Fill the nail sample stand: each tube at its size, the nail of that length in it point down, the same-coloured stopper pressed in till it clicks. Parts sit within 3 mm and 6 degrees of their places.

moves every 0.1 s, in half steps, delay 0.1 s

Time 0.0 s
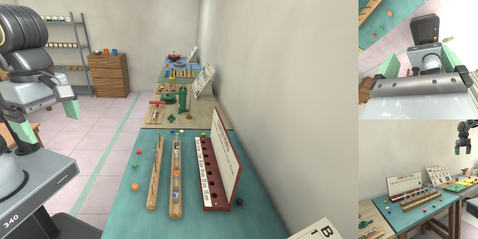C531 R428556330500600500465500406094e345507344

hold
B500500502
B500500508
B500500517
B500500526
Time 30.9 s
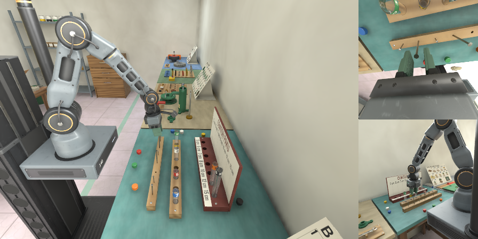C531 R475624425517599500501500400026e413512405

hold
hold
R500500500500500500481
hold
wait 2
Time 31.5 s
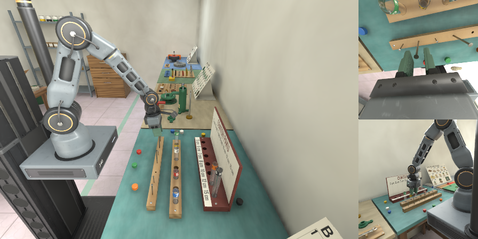C531 R475624424517599500501500400026e413512405

hold
hold
hold
hold
R500494500
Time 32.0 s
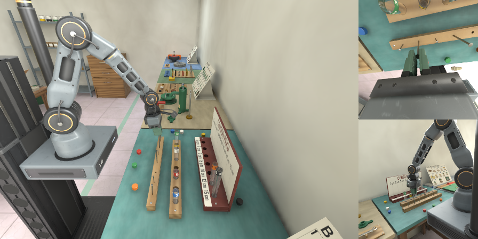C531 R475624424517599500501500400010e413512405

R500478500
R503460497
R509446493
R521440481
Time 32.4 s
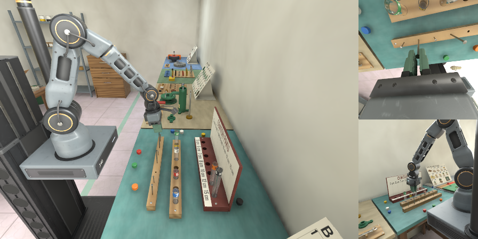C531 R476618424517599500501500400010e410511404

R540440462
R557442446
R567444437
R568446435
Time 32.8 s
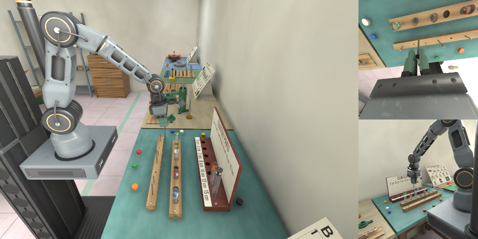C531 R485605415517599500501500400010e407510400

R568446435
R570450436
R573456435
R576460432
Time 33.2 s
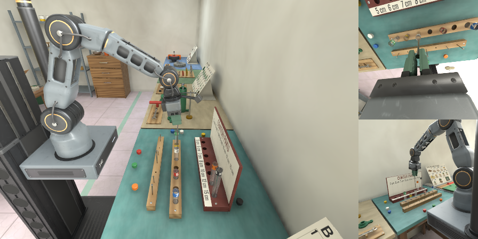C531 R500594401517599501501500400010e413511397

R577464430
R579470431
R579478431
R579486429
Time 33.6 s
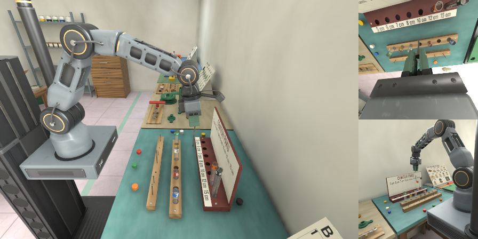C531 R517586386517599501501500400010e425517392

R579496429
R572508437501500498500
R554520453
R533522473
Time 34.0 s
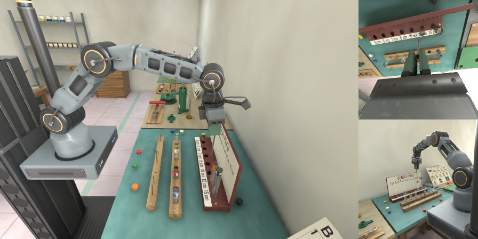C531 R533587372517599501501501400010e440529386

R514514488
R503506497
hold
hold
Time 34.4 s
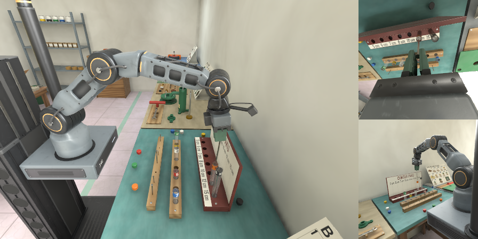C531 R536589369517598501501501400010e444534384

hold
R500510500
R498524499
R498544499498500499500
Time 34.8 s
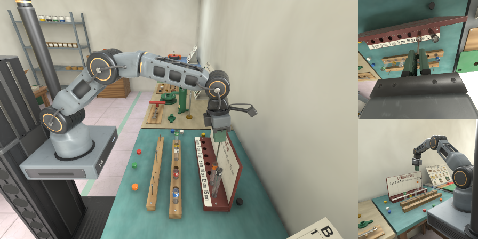C531 R536591369517598501501501400010e444534384

R499560502
R499570502498500499500
R499572502
R499570502498500499500
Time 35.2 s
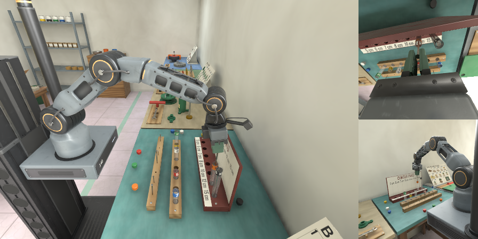C531 R536604369518598499501499400010e446535384

R499566502498500499500
R499552502
R498534499
R500516500
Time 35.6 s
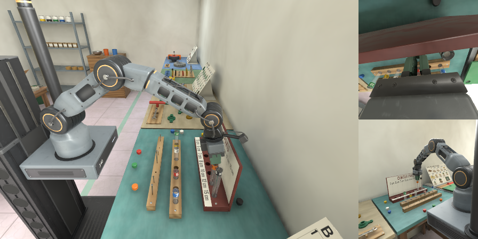C531 R536617370518598499501499400010e448538384

R500504500
hold
hold
R500500500498500499507
hold
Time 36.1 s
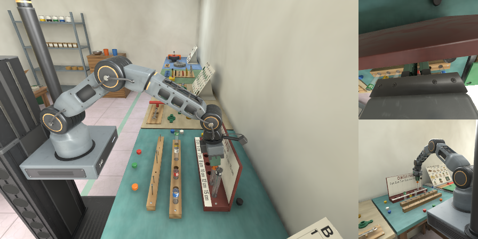C531 R536618370518598499501498400010e449539383

R500498500500500500500
hold
R496496505500500500517
R489490517
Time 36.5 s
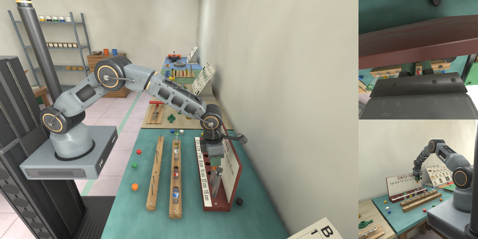C531 R536618370519598498501498400017e449539384

R478488538
R463494563
R454500580502500501500
R449504587
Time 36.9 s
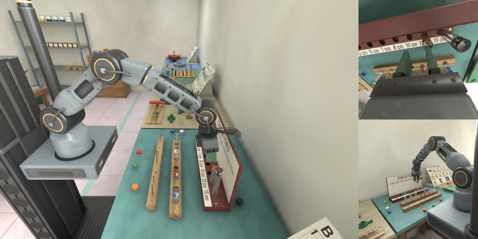C531 R531617378519598498501498400034e445533387

R448508589
R447508591
R446506588502500501500
R444504587
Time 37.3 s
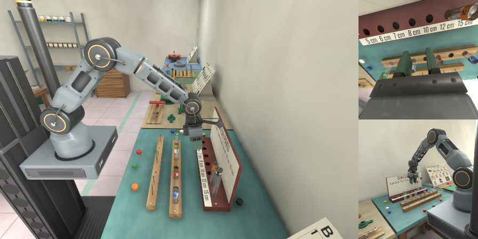C531 R519618397519598499501498400034e438526396

R446504588
R446504588501500503500
R447504586
R448506582502500501500
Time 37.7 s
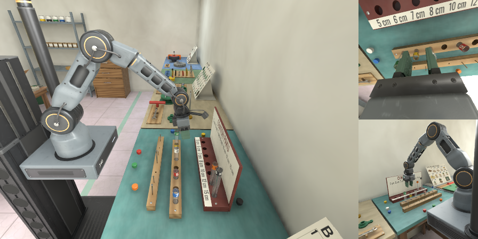C531 R507619416518598499501499400034e431521403

R456514568
R471524544
R486534524
R494542508
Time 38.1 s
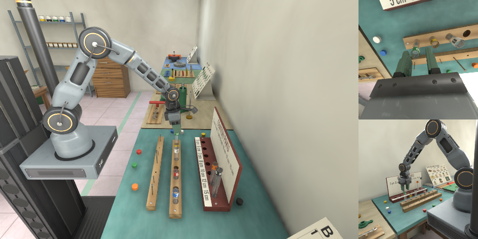C531 R498622431518598500500500400034e427520409

R499536502
R501520498
R501506498
hold
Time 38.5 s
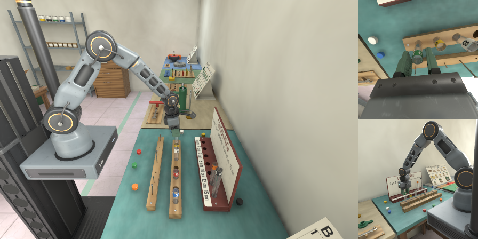C531 R498629432518598500500500400034e431522411

hold
R502500501500500500483
hold
R500500500
hold
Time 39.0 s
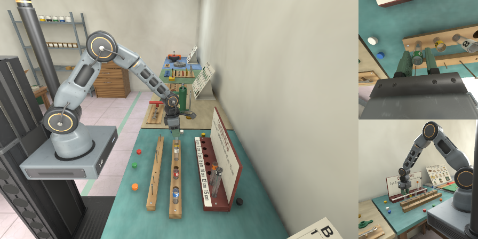C531 R498629432517598500500500400027e431522411

hold
hold
R500496500
R500482500
R500466500
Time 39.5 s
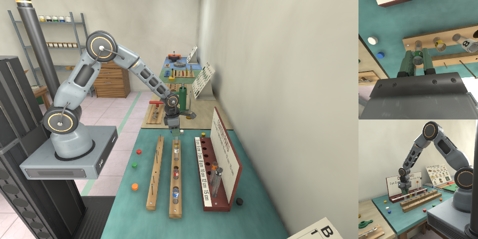C531 R498629432517598500500500400021e431522410

R502456494
R512452488
R532460466
R551472441
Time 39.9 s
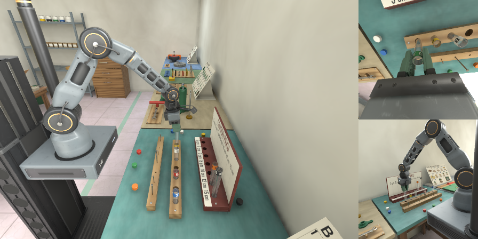C531 R499620431518598500501500400021e427519409

R562484424
R564492418
R565498417
R566500415
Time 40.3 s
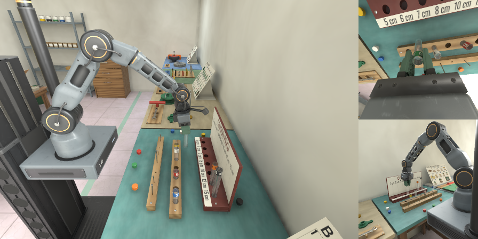C531 R511616416517599500500500400021e432522403

R566502415
R566506415
R563510416
R559516421
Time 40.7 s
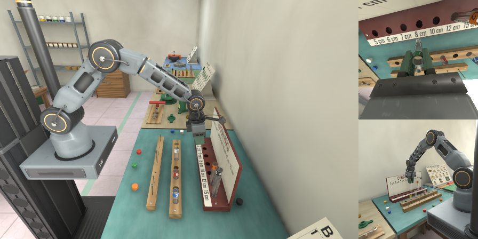C531 R526616397517599500501500400021e441529395

R544522440
R528528464
R513520484
R504510495500500500500
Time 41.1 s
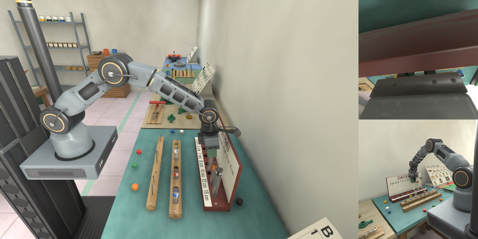C531 R535621384517599500501500400021e449538390

R500502500
hold
hold
R500502500
R500506500
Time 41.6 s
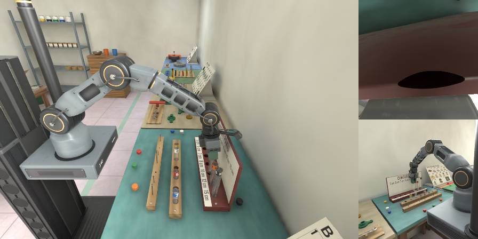C531 R536622383517599500501500400021e450539389

R498508499
R497510501
R500510500
R500512500
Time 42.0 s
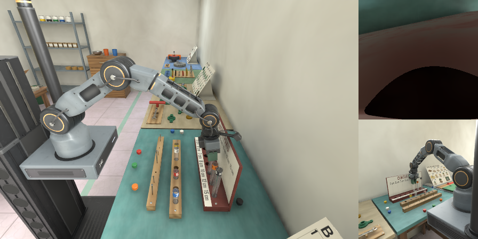C531 R536624383517599500501500400021e450540389

R500512500
R500510500
R500510500
R500512500
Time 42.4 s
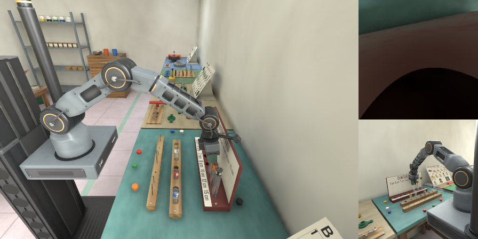C531 R536627383517599500501500400021e451541389

R500512500
R500510500
hold
hold
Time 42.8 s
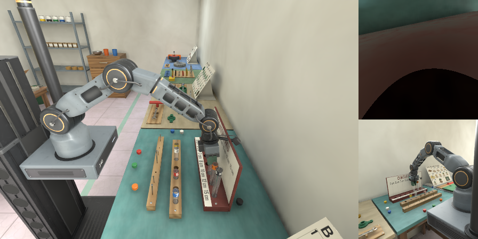C531 R536629383517599500501500400021e452542389

hold
R500500500500500500510
hold
hold
hold
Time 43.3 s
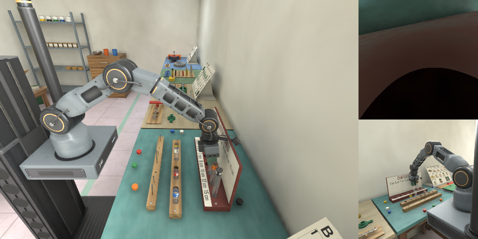C531 R536629383517599500501500400031e452542389

R500494500
R500480500
R497466501500500500493
R491462501
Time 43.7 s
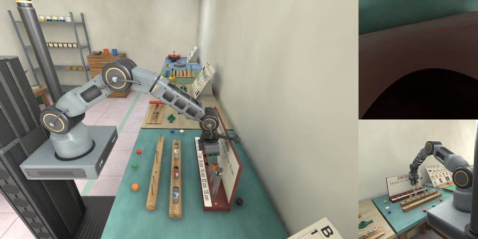C531 R536626383517598500501500400031e451541389

R476468505
R450478512
R428488518
R412496520
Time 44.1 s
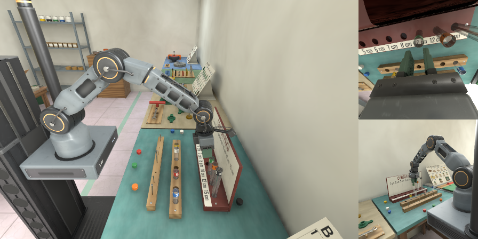C531 R528620385517598500501500400024e446534390

R405502521
R402504522
R402504522
R403504520502500501500
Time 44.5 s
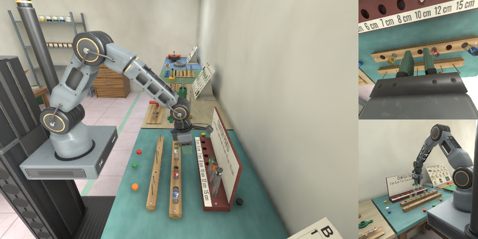C531 R507621390518598500501500400024e433522392

R403506520
R404508523
R409510521
R421514517
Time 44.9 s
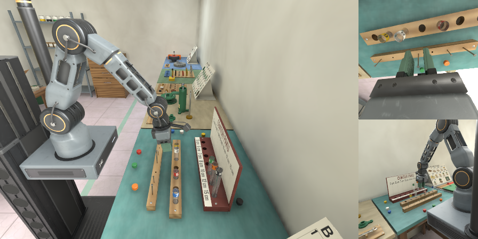C531 R486622394518598501501501400024e419514394

R441522512
R469530507
R490532502
R497520501
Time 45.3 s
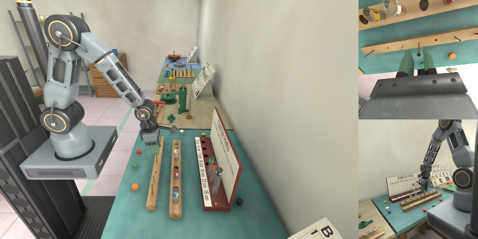C531 R476627397518598501501501400024e414512395

R500508500
hold
hold
hold
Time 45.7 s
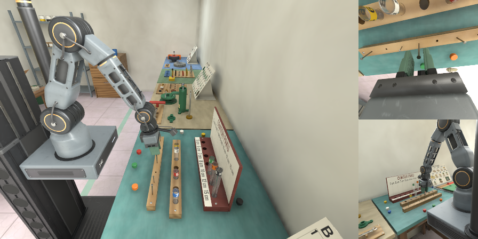C531 R476629397517598501501501400024e416512395

R500500500500500500482
R500500500
hold
hold
hold
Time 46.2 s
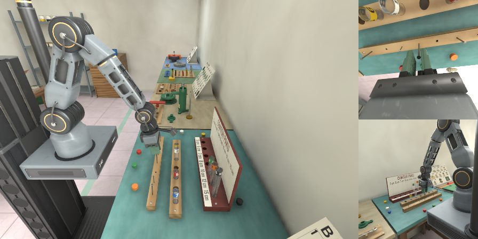C531 R476629397517598501501501400011e416513395

hold
R500498500
R500484500
R500468500
R505456498
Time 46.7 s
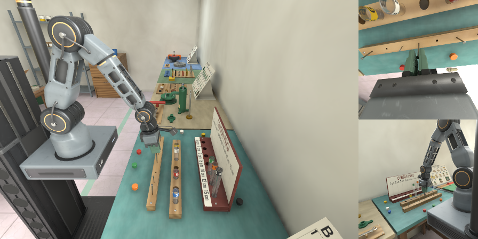C531 R476629397517599501501501400008e415512395

R517454496
R545456491
R576462484
R595468479
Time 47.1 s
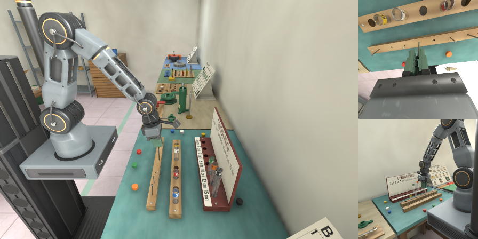C531 R480618396517598501501501400008e411511395

R602470478
R602466478
R601462477
R598458478
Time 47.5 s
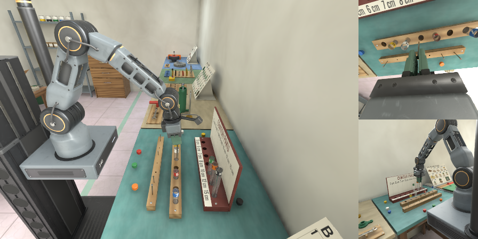C531 R502611391517599501501501400008e423515393

R598456478
R598458478
R595462479
R579476483499500497500
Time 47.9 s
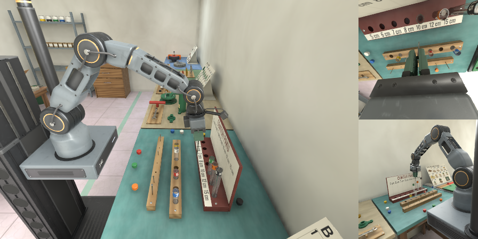C531 R523602386517599501501501400008e435524391

R555492488
R531500493
R512502498
R503502499
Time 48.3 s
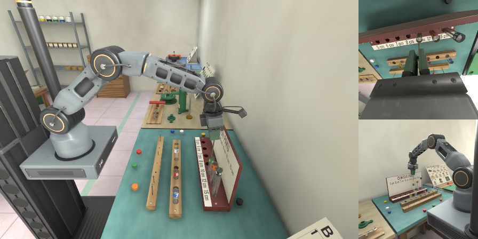C531 R536599384517599501501501400008e444533390

R500500500
hold
hold
R498514499
R498530499
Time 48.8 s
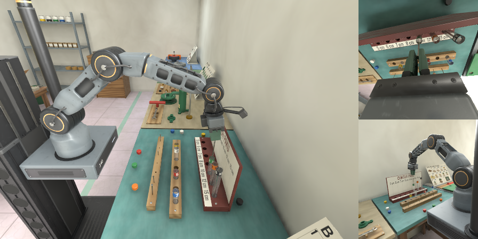C531 R536599384518598501501500400008e445533390

R500550500
R501566503497500501500
R499576502
R499574502498500499500
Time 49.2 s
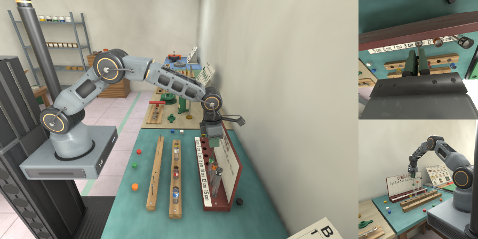C531 R536610384517599500501500400008e447535390

R500558500498500499500
R502540501
R499520502
hold
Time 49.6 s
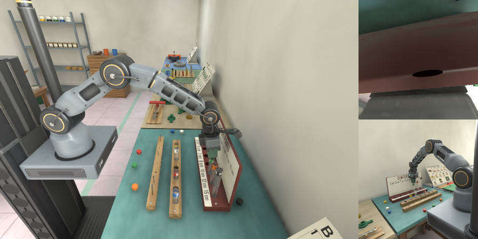C531 R536622384517598499501498400008e450539390

R500498500
hold
R500500500500500500508
hold
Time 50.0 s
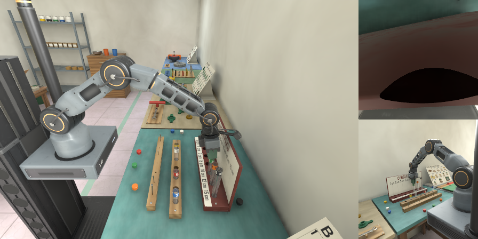C531 R536623384517598499501498400008e450540390

hold
hold
R498498499500500500518
R489492506
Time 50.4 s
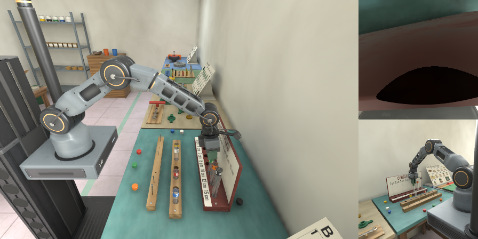C531 R536623384517598499501498400016e450539390

R472486514
R447488528
R427496539
R425502540
